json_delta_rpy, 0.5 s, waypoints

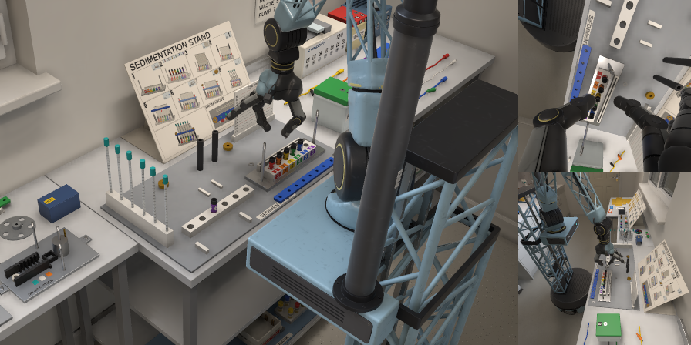R 488 -252 955, 0 0 -100, 96 28 0, 31, tips 0 -28 175, 30 124 157, 0 26 178, -30 124 157. Camera -419 969 1952, 49 -63 -60, -76 -65 6

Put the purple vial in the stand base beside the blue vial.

{"arm": {"position": {"x": -0.6, "y": 188.5, "z": -24.6}, "rotation": {"roll": 0.1, "pitch": 0.4, "yaw": -4.9}, "thumb": {"thumb_x": 0.0, "thumb_y": -0.8, "thumb_z": 0.4}, "index": {"index_x": 0.0, "index_y": 0.2, "index_z": -0.2}, "middle": {"middle_x": 0.0, "middle_y": -0.3, "middle_z": 0.5}, "ring": {"ring_x": 0.0, "ring_y": 0.2, "ring_z": -0.2}}}
